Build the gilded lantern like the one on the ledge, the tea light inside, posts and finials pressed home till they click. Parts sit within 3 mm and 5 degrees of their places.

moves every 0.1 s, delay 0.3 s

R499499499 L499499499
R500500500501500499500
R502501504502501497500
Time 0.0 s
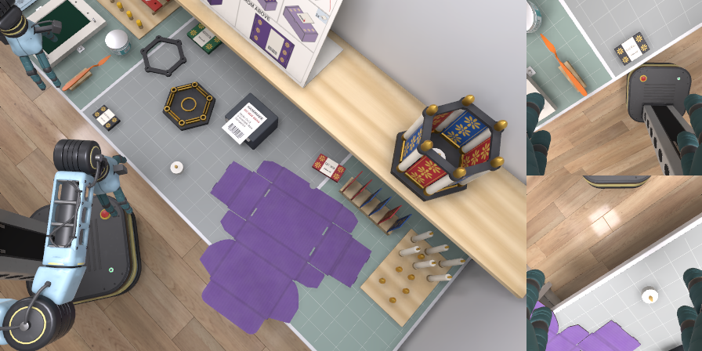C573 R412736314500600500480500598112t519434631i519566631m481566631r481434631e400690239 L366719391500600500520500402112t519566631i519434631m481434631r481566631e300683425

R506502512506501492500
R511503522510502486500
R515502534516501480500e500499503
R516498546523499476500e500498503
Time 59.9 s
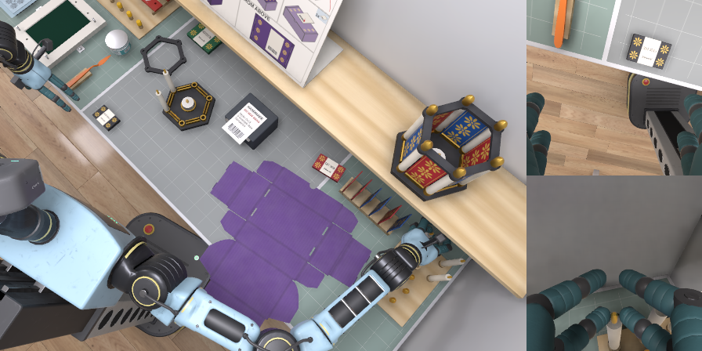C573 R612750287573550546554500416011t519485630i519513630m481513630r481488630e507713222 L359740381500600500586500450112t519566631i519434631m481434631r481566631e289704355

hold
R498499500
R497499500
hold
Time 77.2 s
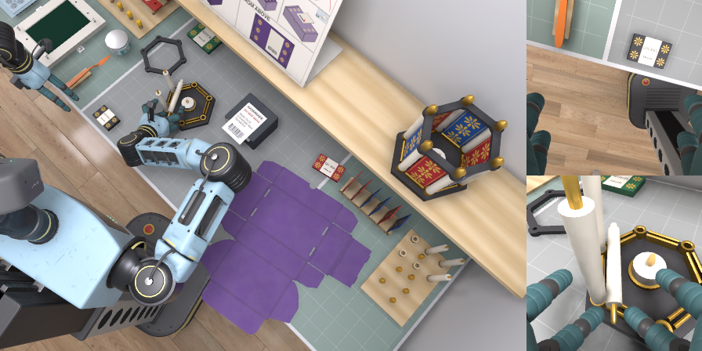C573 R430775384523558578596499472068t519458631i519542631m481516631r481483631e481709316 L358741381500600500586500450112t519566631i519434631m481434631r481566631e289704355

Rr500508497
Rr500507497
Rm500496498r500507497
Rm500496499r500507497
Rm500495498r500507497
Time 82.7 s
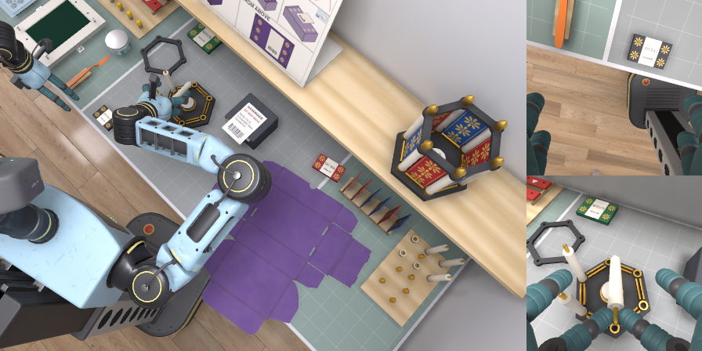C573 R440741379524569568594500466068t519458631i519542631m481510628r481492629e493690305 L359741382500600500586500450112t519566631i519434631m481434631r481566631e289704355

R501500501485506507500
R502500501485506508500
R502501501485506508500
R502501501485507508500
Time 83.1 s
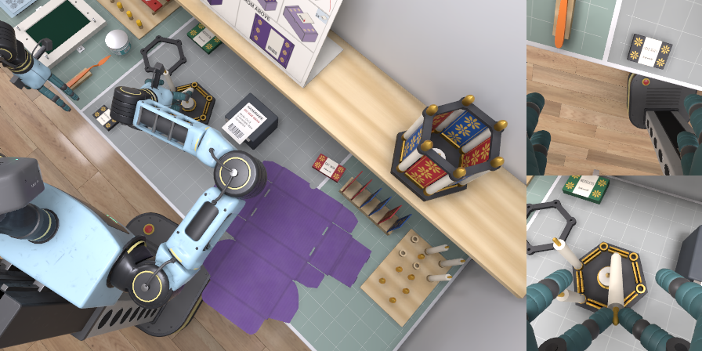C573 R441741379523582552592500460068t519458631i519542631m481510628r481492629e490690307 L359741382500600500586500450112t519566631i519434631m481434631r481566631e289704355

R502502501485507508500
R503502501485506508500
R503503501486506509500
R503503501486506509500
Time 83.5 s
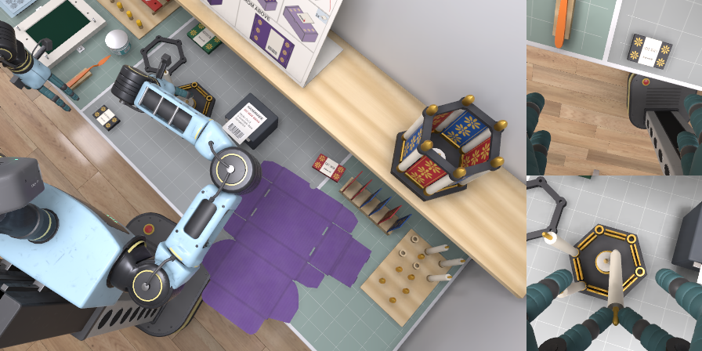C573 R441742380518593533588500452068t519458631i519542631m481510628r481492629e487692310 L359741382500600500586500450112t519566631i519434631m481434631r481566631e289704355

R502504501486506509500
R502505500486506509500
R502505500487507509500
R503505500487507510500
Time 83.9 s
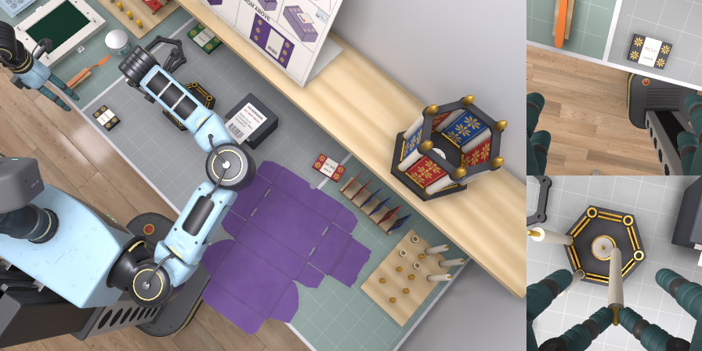C573 R442743380510598516584500446068t519458631i519542631m481510628r481492629e484695313 L359741382500600500586500450112t519566631i519434631m481434631r481566631e289704355

R503505499487506510500
R502505499489505509500
R502504499492504506500
R501502499495503504500
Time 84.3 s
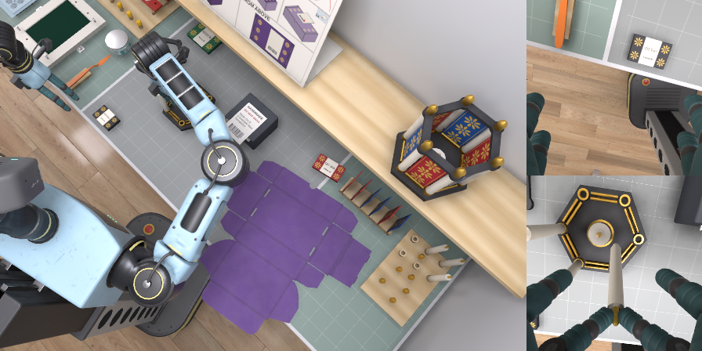C573 R442745380500600500580500440068t519458631i519542631m481510628r481492629e481698315 L359741382500600500586500450112t519566631i519434631m481434631r481566631e289704355

hold
hold
hold
hold
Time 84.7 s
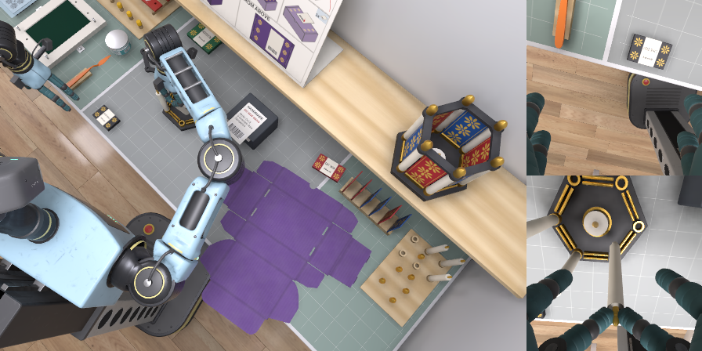C573 R442747380493599491577500437068t519458631i519542631m481510628r481492629e480700316 L359741382500600500586500450112t519566631i519434631m481434631r481566631e289704355

R498501496499500501500
R495503493497500502500
R493504490496500503500
R493505489496500504500
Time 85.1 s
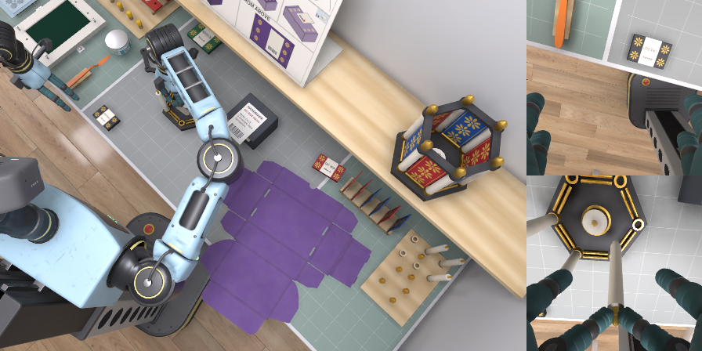C573 R442747380492599490577500436068t519458631i519542631m481510628r481492629e479700317 L359741382500600500586500450112t519566631i519434631m481434631r481566631e289704355

R493505489496500504500
R494504490496500504500
R495503493496500503500
hold
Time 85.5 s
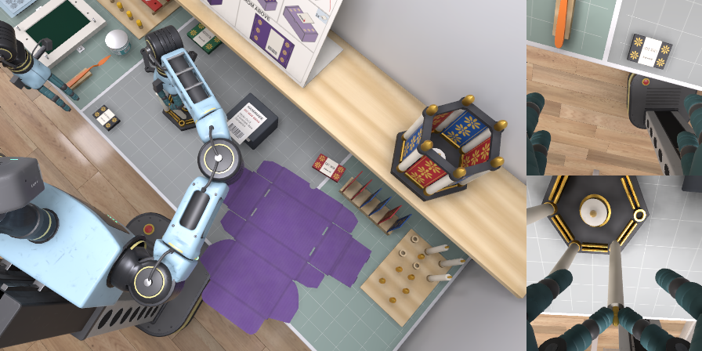C573 R440748378489598486577500436068t519458631i519542631m481510628r481492629e480701316 L359741382500600500586500450112t519566631i519434631m481434631r481566631e289704355

hold
hold
hold
hold
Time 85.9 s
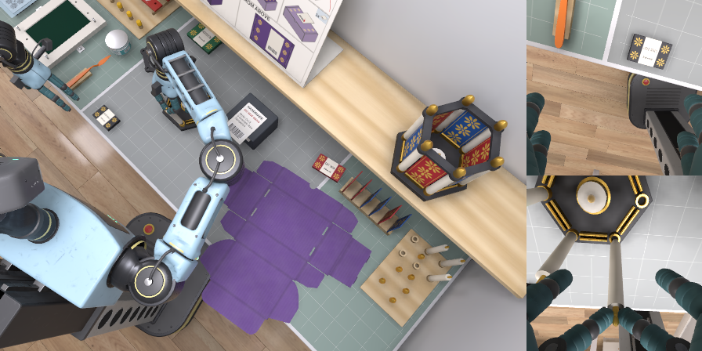C573 R439749376486597482577500436068t519458631i519542631m481510628r481492629e480702317 L359741382500600500586500450112t519566631i519434631m481434631r481566631e289704355

R501501499
R501503499
R500505499
R500506499
R501505499
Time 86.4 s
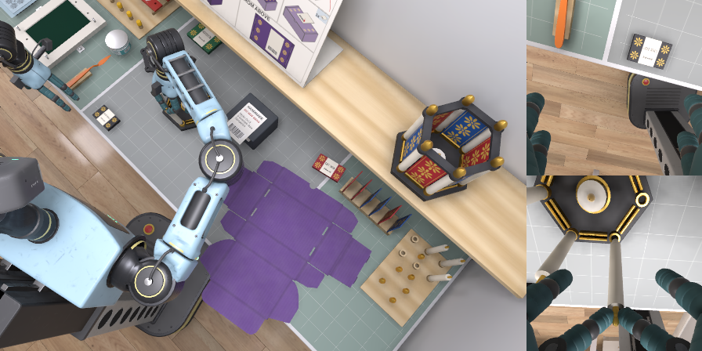C573 R439750376486597482577500436068t519458631i519542631m481510628r481492629e480703317 L359741382500600500586500450112t519566631i519434631m481434631r481566631e289704355

R502504500
R503502502
R505501504
R506500506501500500500
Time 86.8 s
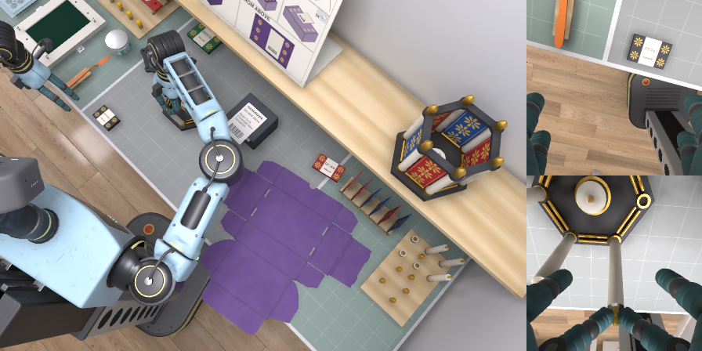C573 R439752376486597482577500436068t519458631i519542631m481510628r481492629e480704317 L359741382500600500586500450112t519566631i519434631m481434631r481566631e289704355

R507500506
R507501506
R506502505
hold
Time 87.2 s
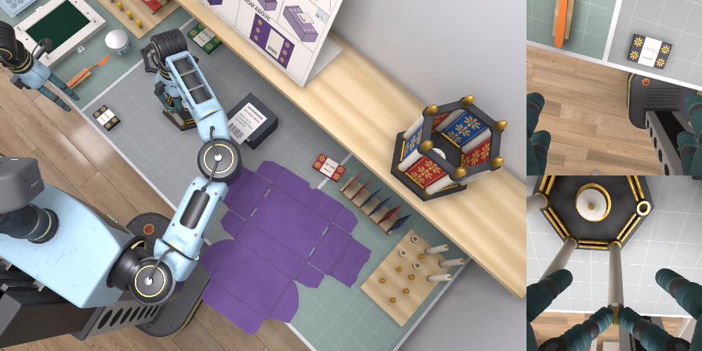C573 R440752378486597482577500436068t519458631i519542631m481510628r481492629e479704318 L359741382500600500586500450112t519566631i519434631m481434631r481566631e289704355

hold
hold
hold
R501502499
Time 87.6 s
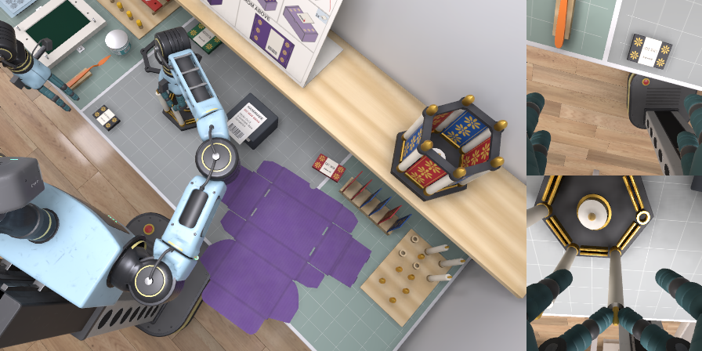C573 R442753380486597483577500436068t519458631i519542631m481510628r481492629e478704318 L359741382500600500586500450112t519566631i519434631m481434631r481566631e289704355

R501505499
R500507499
R500508499
R500509499r500504499
R501510499m500496499r500503499
hold
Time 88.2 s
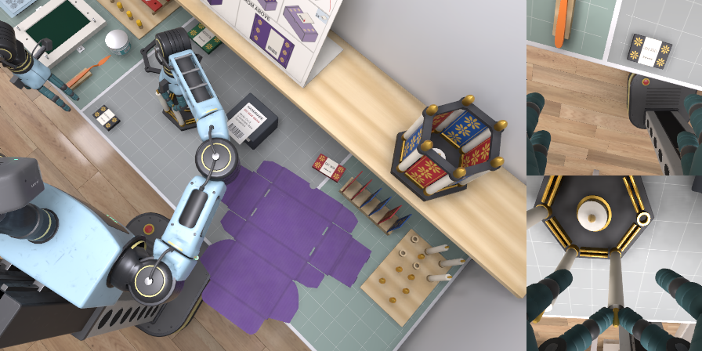C573 R442754380485597483577500436068t519458631i519542631m481510628r481493628e477705318 L358740381500600500586500450112t519566631i519434631m481434631r481566631e289704355

Rr500504499
hold
Rr500502500
hold
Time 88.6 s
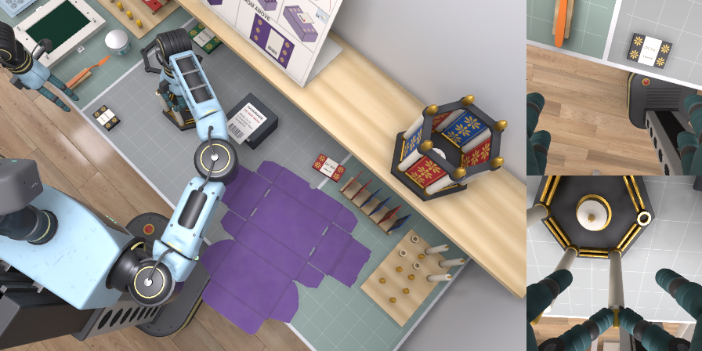C573 R442754380485597482577500436068t519458631i519542631m481510627r481493627e477705318 L358741381500600500586500450112t519566631i519434631m481434631r481566631e289704355

hold
R500510499
R500511499
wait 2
R500507500
R500503499
R500500499
R501497499
R500495499
R500494499
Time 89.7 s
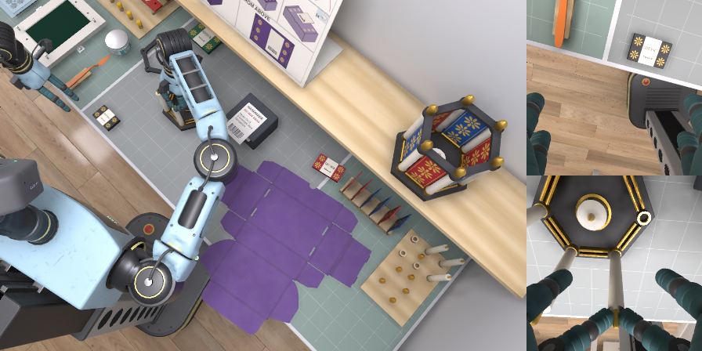C573 R442754380485597482577500436068t519458631i519542631m481510627r481492627e477705318 L358741381500600500586500450112t519566631i519434631m481434631r481566631e289704355

R500494499
hold
hold
hold
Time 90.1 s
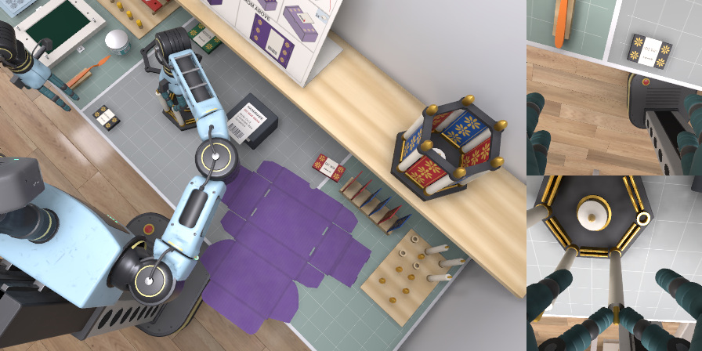C573 R442753380486597483577500436068t519458631i519542631m481511629r481492629e477704318 L359740382500600500586500450112t519566631i519434631m481434631r481566631e289704355

hold
R500498498t500506500i500494500m500505502r500495502
R500497498t500512500i500488500
R500494498t500512500i500488500r500495502
R500490498t500512500i500488500
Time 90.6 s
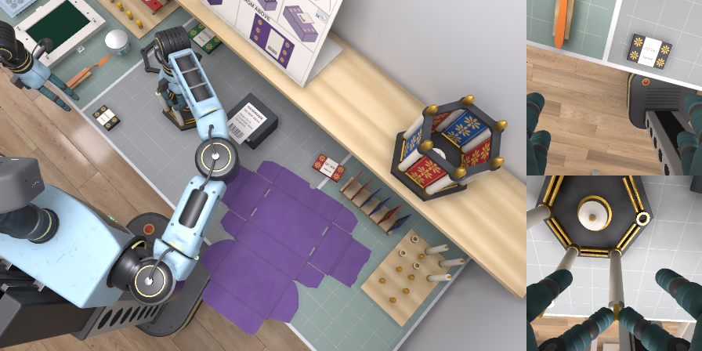C573 R442752380486597483577500436066t519459631i519541631m481512629r481492629e477704318 L359740382500600500586500450112t519566631i519434631m481434631r481566631e289704355

R498482496t500512500i500488500
R498475492t500511500i500488500
R509472483502502498500t500502499i500495499m500498499r500499499
R524473473505505496500t500503500i500496500m500503500r500494500
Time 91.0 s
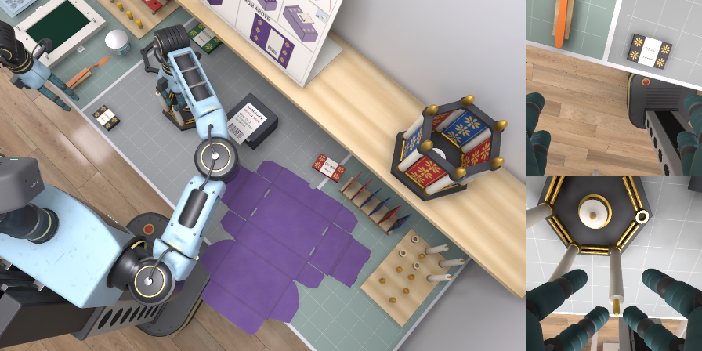C573 R442749380486597483577500436038t519474631i519528631m481516631r481487631e477702318 L359741382500600500586500450112t519566631i519434631m481434631r481566631e289704355

R542479466508508493500i500497500e550484463
R554486461509510492500r500495501
R560493460509511490500
R562498461508511490500
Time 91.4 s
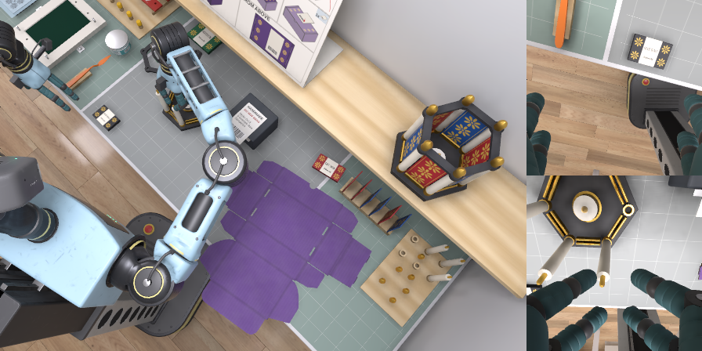C573 R447741374489599488574500433025t519479631i519521631m481517631r481483630e487698312 L358741382500600500586500450112t519566631i519434631m481434631r481566631e289704355

R563502462508511490500
R563504463508510490500
R564505462507510490500
R564505462507510489500
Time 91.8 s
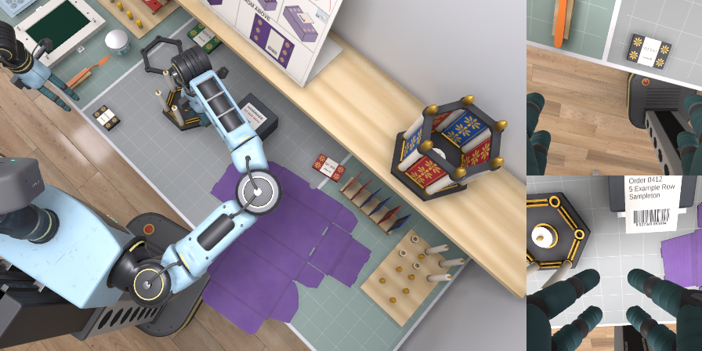C573 R465739363498600498567500425022t519481631i519519631m481519631r481481631e500696299 L359740381500600500586500450112t519566631i519434631m481434631r481566631e289705355

R564505462507511489500
R564506462506511489500
R563506462506510489500
R563506463506510488500
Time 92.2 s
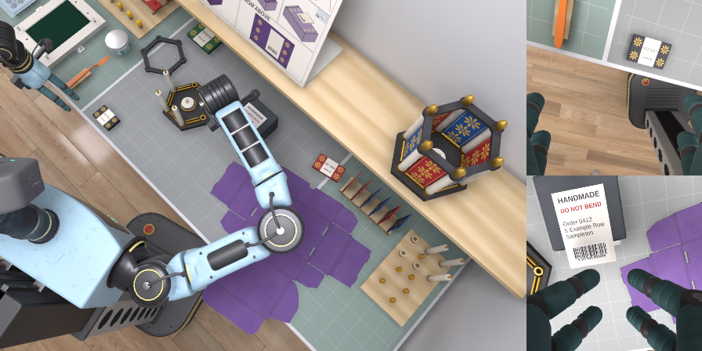C573 R486741352509599507558501418022t519481631i519519631m481519631r481481631e511697281 L359740381500600500586500450112t519566631i519434631m481434631r481566631e289705355

R563506463506510488500
R563506463505511488500
R562505462505511488500
R562505462504511487500
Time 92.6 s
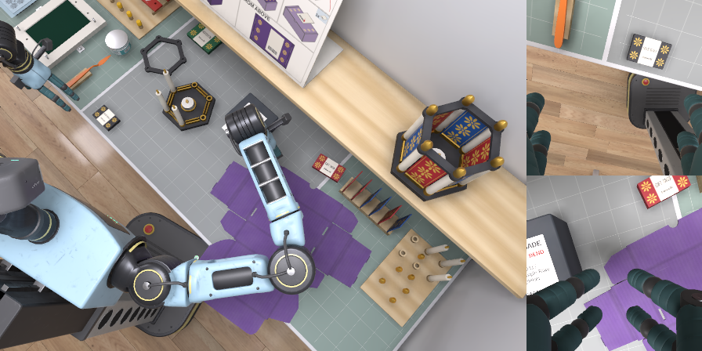C573 R509743339524596514546501411022t519481631i519519631m481519631r481481631e516701258 L359740381500600500586500450112t519566631i519434631m481434631r481566631e289705355

R562504462504510487500
R563504462504511486500
R563504462504511486500
R562503462503511486500
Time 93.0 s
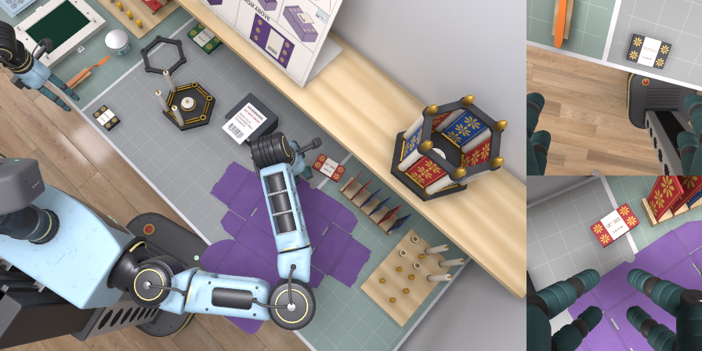C573 R530744327538591515535501407022t519481631i519519631m481519631r481481631e515705243 L359740381500600500586500450112t519566631i519434631m481434631r481566631e289705355

R562502462503511486500
R562501463503511486500
R563501463502511486500
R563501463502511486500
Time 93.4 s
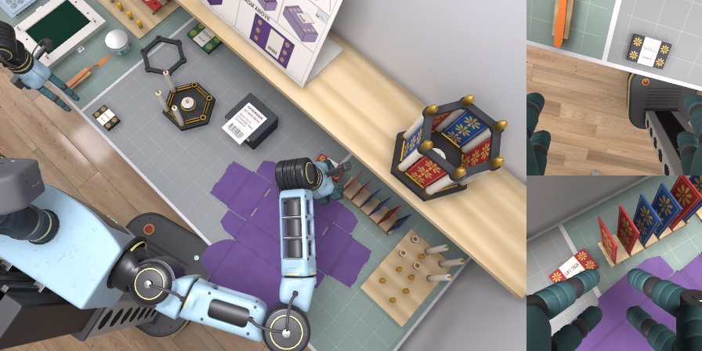C573 R548745316551585514525500403022t519481631i519519631m481519631r481481631e513707234 L359740381500600500586500450112t519566631i519434631m481434631r481566631e289704355

R563501463501511485500
R562501463501511485500
R562501463501511485500
R562500463500511485500
